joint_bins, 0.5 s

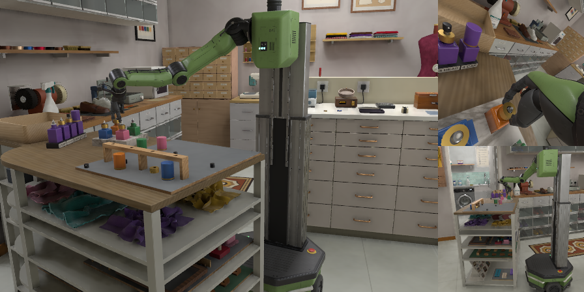R joints 33 44 51 -103 102, 415 -634 977, 0 0 -100, -69 -72 0, 4, tips 1 34 124, 29 60 126, 6 45 70, -10 42 61. Torso joints 825. Base. Camera 1714 593 1260, -86 -46 -24, -47 89 -2

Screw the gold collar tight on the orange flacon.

128 128 127 128 128 0 133 128 126 124 129 128 128 128 128 128 128 128 128 128 128 128
